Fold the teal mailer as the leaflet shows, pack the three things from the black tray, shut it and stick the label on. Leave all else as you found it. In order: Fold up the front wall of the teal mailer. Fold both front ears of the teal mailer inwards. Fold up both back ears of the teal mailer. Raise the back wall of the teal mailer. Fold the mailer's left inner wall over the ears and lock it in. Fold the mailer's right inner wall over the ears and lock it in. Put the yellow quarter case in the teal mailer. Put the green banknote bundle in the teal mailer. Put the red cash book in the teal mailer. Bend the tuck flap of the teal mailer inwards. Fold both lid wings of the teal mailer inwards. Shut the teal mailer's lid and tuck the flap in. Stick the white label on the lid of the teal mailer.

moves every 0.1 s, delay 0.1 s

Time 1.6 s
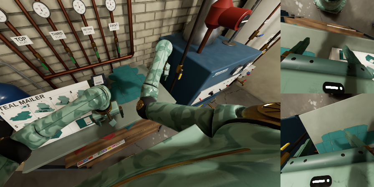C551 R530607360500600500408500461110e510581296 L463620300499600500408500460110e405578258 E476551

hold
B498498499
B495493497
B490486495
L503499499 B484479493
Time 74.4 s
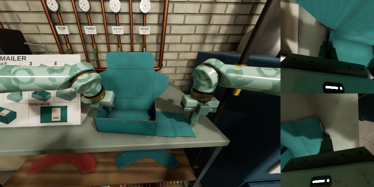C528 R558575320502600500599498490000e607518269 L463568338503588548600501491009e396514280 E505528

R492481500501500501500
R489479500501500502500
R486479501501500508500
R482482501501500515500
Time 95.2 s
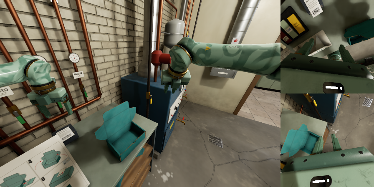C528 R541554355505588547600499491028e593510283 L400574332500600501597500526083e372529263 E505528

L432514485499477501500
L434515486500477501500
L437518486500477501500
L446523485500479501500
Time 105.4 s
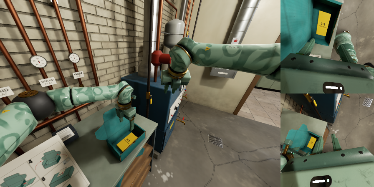C528 R541554355505588547600499491028e593510283 L480595343499600501577501436079e416535304 E505528

L453460475500488500500
L450474476499487500500
L447484480499483500500
L444489483499480501500
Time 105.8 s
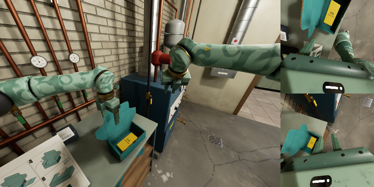C528 R541554355505588547600499491028e593510283 L460580333500600501587501451079e396529293 E505528

L440492485499478501500
L436493487499478500500
L434494489499478500500
L432495489500478501500
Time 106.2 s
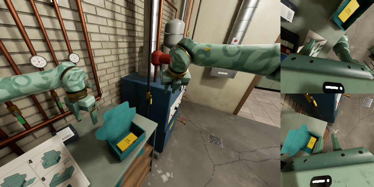C528 R541554355505588547600499491028e593510283 L437577328500600501597501477079e383530281 E505528

L432496489500478501500
L433497488499478501500
L434498486499478501500
L435500485500478501500
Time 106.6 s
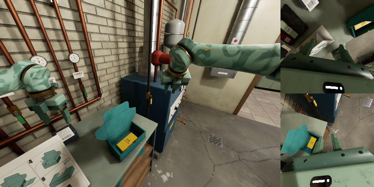C528 R541554355505588547600499491028e593510283 L408575324499600500600501509079e371534263 E505528

L435504484500479501500
L433508483500479500500
L433512482500479500500
L434515481500479501500
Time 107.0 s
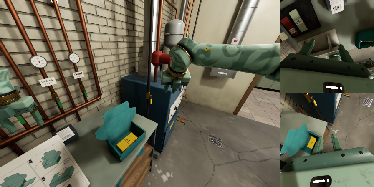C528 R541554355505588547600499491028e593510283 L376577317500600501590500544079e365542246 E505528

L438518481500479501500
L443521480500479501500
L450525479500482501500e499511484
L457529478500485501500e500512485
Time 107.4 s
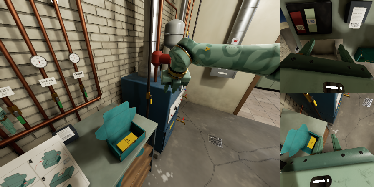C528 R541554355505588547600499491028e593510283 L351586309500600500573500569079e364546238 E505528

L462540478500488501500e500513485
L466550479500492501500e500511488
L471558481500494501500e501511491
L477560484500494501500
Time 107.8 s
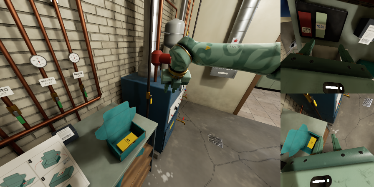C528 R541554355505588547600499491028e593510283 L335604300500600500561500579079e364550233 E505528

L483562487
L488559490e500494511
L493535495e500493511
L497512497
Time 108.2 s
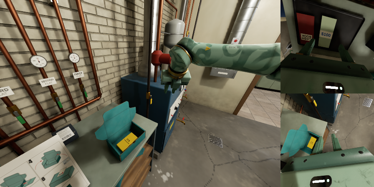C528 R541554355505588547600499491028e593510283 L328629295499600499558501582079e364549237 E505528

L500501499
hold
L500500500
hold
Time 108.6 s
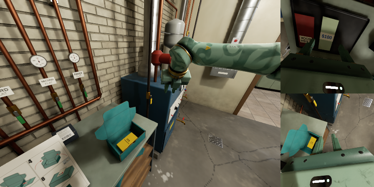C528 R541554355505588547600499491028e593510283 L328630295499600500558501582079e364549237 E505528

L500508500500500500503
L500524499
L500536499
L500539500
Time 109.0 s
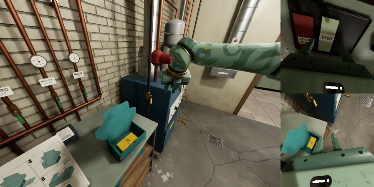C528 R541554355505588547600499491028e593510283 L328637295499600500558501582082e364548244 E505528

L499535500501499500500e507507527
L500528500e506512519
L501519499e504511511
L500508499
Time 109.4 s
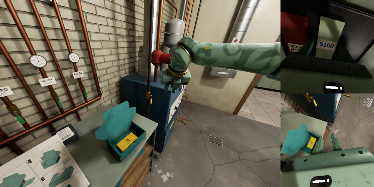C528 R541554355505588547600499491028e593510282 L328650294499600500557501582082e367551252 E505528

hold
hold
L501499500500500500494
hold
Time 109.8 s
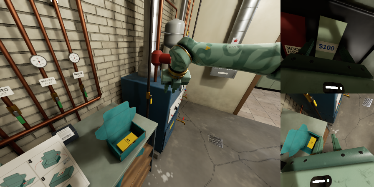C528 R541554355505588547600499491028e593510283 L328653295499600500557500582082e367553253 E505528

hold
L500500499500500500494
hold
L500499500500500500494
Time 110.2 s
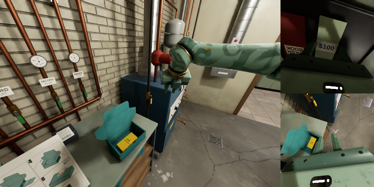C528 R541554355505588547600499491028e593510283 L328653294499600500557500582070e367553253 E505528

hold
L500499500500500500494
hold
hold
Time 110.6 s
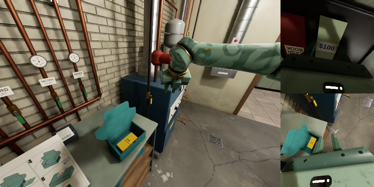C528 R541554355505588547600499491028e593510283 L328653295499600500557500582066e367553253 E505528

L501491500
L501475500
L500473499
L500485499500500500500
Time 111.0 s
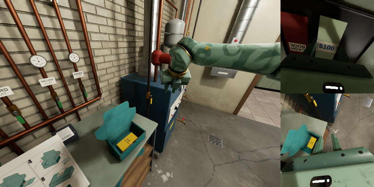C528 R541554355505588547600499491028e593510282 L328646295499600500557500582066e366550249 E505528

hold
L500499500
hold
hold
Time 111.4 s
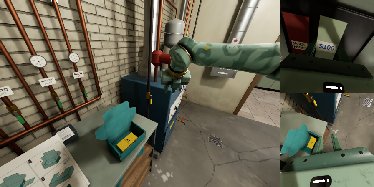C528 R541554355505588547600499491028e593510282 L328644294499600500557501582066e365549246 E505528

hold
hold
L501500499
hold
hold
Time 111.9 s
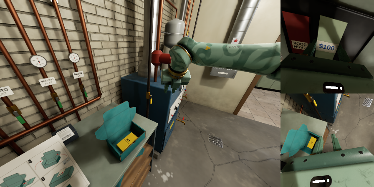C528 R541554355505588547600499491028e593510283 L328644294499600500557501582066e365549246 E505528

hold
L502472501
L504444502
L505433503
L507436504500501500500
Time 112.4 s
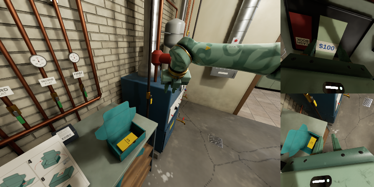C528 R541554355505588547600499491028e593510283 L329629295499600501557500582066e364547235 E505528

L513438509500503500500
L519438513499505500500
L526440517499506500500
L532445520500506499500
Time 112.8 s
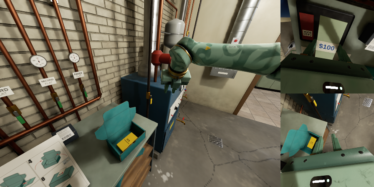C528 R541554355505588547600499491028e593510283 L336603299498600500561501579066e363545232 E505528

L537454521500509499500
L541465521499513500500
L547473521499517500500
L553477519500520499500
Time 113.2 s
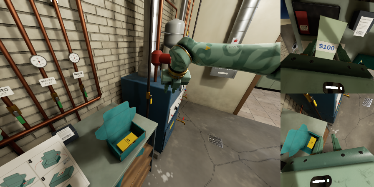C528 R541554355505588547600499491028e593510283 L352585308498600500573501568066e364543239 E505528

L560480518500521499500
L564482518500521500500
L566486517500521500500
Re500500500 L567490516499521499500e509494533
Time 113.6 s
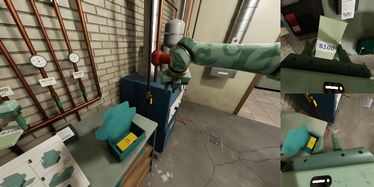C528 R541554355505588547600499491028e593510283 L378577316498600501591502542066e366542250 E505528

L565494515499520499500
L564497515500521499500
L565501513500522499500
L567502511500522499500
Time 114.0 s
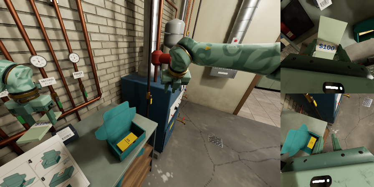C528 R541554355505588547600499491028e593510283 L406575323498600500599502512066e372540265 E505528

L568503509500522499500
L568504508500522499500
L566505509500521500500
L565505510500521499500
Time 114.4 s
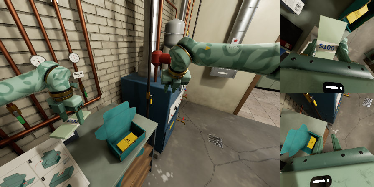C528 R541554355505588547600499491028e593510283 L435577327498600500598502479066e384539284 E505528

L562507512500522499500
L558509515500522499500
L554513518500518499500
L551519520500515499500
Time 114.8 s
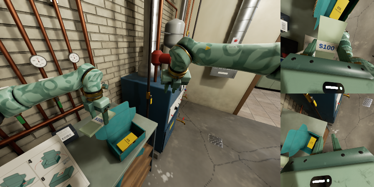C528 R541554355505588547600499491028e593510283 L460580333498600500587501450066e403539298 E505528

L548533523501513499500
L545545524501511499500
L533551520501508500500
L523554517501507500500
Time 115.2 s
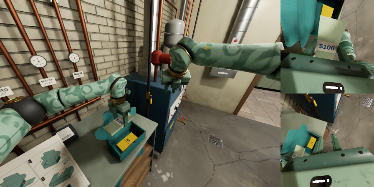C528 R541554355505588547600499491028e593510283 L480596342499600499576501435066e421548306 E505528

L512557516501504499500
L503558516
L494562518
L489564518
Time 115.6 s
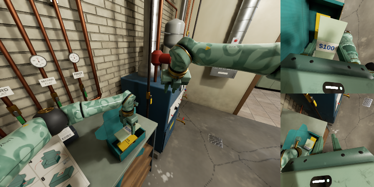C528 R541554355505588547600499491028e593510283 L485618348499600499573500432066e427558306 E505528

L488565514
L490559509
L494543504
L497527501501500500510
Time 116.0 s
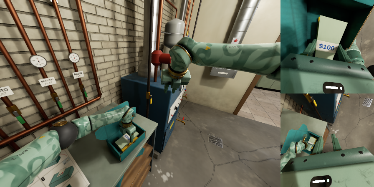C528 R541554355505588547600499491028e593510282 L480644354499600499573500432066e433571303 E505528

L499513500501500500509
hold
hold
hold
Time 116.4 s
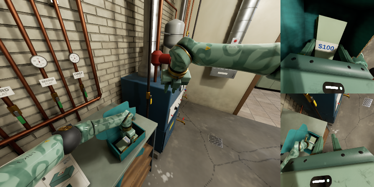C528 R541554355505588547600499491028e593510283 L480650355499600501573502432074e435574303 E505528

L499506499
hold
hold
L500489498
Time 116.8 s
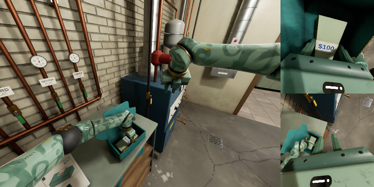C528 R541554355505588547600499491028e593510283 L480650355498600502573502432074e435574303 E505528

L501473497e489489503
L502461498e488484504
L503457496
L507448490
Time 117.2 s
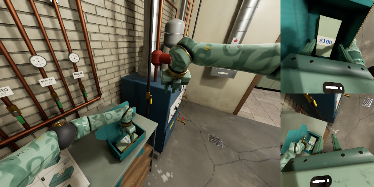C528 R541554355505588547600499491028e593510283 L481636354499600501573501432075e430568304 E505528

L512439483
L509437481
L502439481499499500506
L493444481499497500500
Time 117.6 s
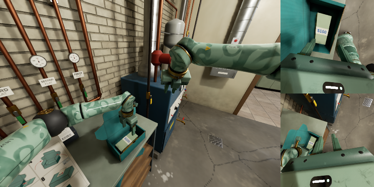C528 R541554355505588547600499491028e593510283 L484613348499600501573501432075e426557306 E505528

L484447481499495501500
L471449477499493501500
L459453472499491500500e457480484
L452462469499490500500
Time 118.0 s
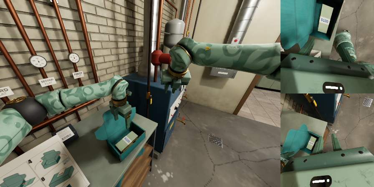C528 R541554355505588547600499491028e593510283 L473587337499600501580501439081e410542302 E505528

L449472470499489500500
L448482474499485501500
L447489477499481501500
L443492480499480500500
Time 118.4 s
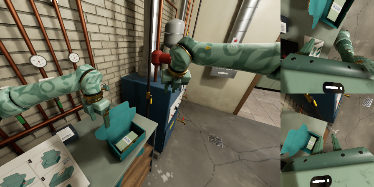C528 R541553355505588547600499491028e593510283 L450578325499600501591501458081e390539289 E505528

L439493482500479500500
L436494484500479501500
L434495484499479501500
L434496485499479500500
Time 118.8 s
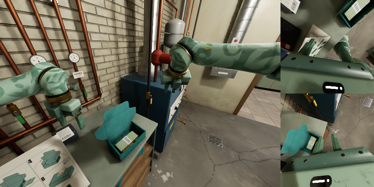C528 R541553355505588547600499491028e593510283 L423576318499600501599501488081e374539269 E505528

L433496485500479500500
L434497484500479501500
L435499482500478501500
L436501480500479501500
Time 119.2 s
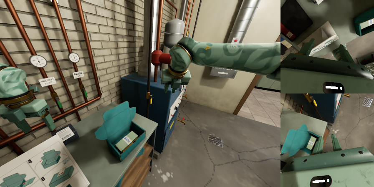C528 R541553355505588547600499491028e593510283 L395575312500600501598500519081e366541249 E505528

L436502478500480501500
L435506477499480501500
L436509476499480501500
L437513475500480501500
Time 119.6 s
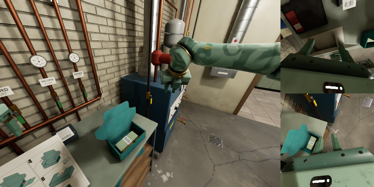C528 R541553355505588547600499491028e593510283 L368577302499600500588500547081e363543233 E505528

L437516474500479501500e499507474
L441518474500479501500
L446521474500480501500
L451525474500483501500
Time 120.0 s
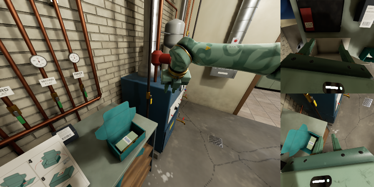C528 R541554355505588547600499491028e593510283 L343585291500600500570500571081e364545224 E505528

L456529474500486501500
L461539474500490501500
Re500500500 L465549475500493501500e502514491
L470556478500494501500e502516496
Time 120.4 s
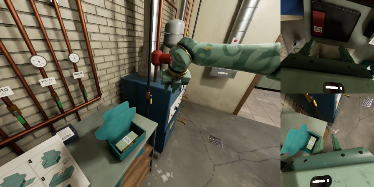C528 R541554355505588547600499491028e593510283 L326601281500600500558500581081e364549220 E505528

L474560481501494501500e502516499
L480561484e501516504
L485558488e501516509
L491536493
